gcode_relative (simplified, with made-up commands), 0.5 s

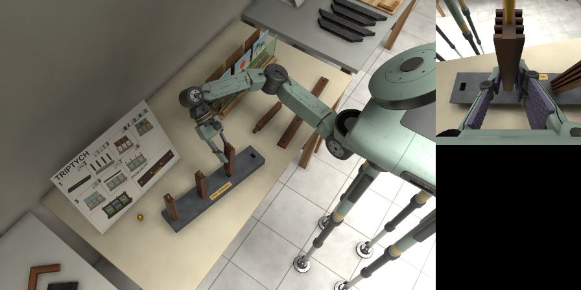R 548 305 162, -75 17 -64, 22 98 0, 22. Base. Camera 157 883 1360, 31 -42 -85, -81 -59 0

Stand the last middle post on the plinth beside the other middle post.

G91 G1 X-0.6 Y1.4 Z-9.0 A0.0 B0.0 C-0.5 S10.6
